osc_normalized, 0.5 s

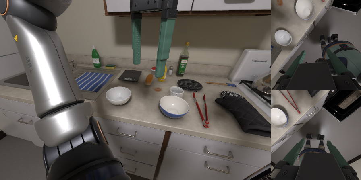R 410 13 1221, 0 0 -100, 0 -100 0, 80. L 231 260 1259, 0 0 -100, 0 -100 0, 76. Camera 86 76 1343, 43 71 -55, 85 -52 0

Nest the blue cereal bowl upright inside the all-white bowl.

[0.000, 0.000, 0.000, 0.000, 0.000, 0.000, -1.00, 0.267, 0.217, -0.323, -0.114, -0.059, 0.412, -0.60]
